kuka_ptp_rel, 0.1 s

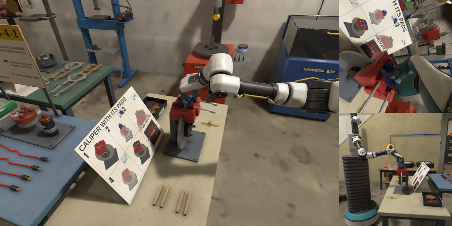R joints 14 54 85 20 -70 8, 450 -658 1038, -15 -44 -88, 95 -31 0, 0, tips 14 38 124, 23 54 125, 6 53 125, -10 43 56, -22 42 51. Torso joints 432. Base. Camera 564 30 1490, -3 -80 -60, -100 6 -4

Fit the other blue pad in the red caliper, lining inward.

GRIP(1.7)
SET_thumb({thumb_x 0.0, thumb_y -3.1, thumb_z 0.0})
SET_index({index_x 0.0, index_y 3.2, index_z 0.1})
SET_middle({middle_x 0.1, middle_y 3.1, middle_z 0.0})
